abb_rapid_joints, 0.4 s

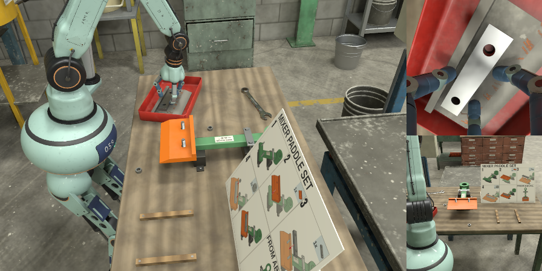R joints -37 20 127 5 36 32, 229 233 46, -22 0 -98, 98 2 -22, 52, tips 0 -34 146, 30 17 146, -29 17 146. Torso joints 274. Base. Camera 683 -879 783, -22 75 -62, 97 24 -4
MoveAbsJ [-37.5,20.4,127.4,4.9,35.8,32.0], vmax, fine, tool0;
g_MoveTo 52.3;
Set_thumb [0.0,-34.0,146.2];
Set_index [29.8,17.1,146.3];
Set_middle [-29.5,17.1,146.5];
Set_torso [273.9];
Set_base [0.0,0.0,0.0];

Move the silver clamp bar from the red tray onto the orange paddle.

MoveAbsJ [-37.4,21.9,127.5,5.0,34.3,31.7], vmax, fine, tool0;
g_MoveTo 52.8;
Set_thumb [0.0,-34.2,146.2];
Set_index [30.1,17.2,146.4];
Set_middle [-29.8,17.1,146.3];
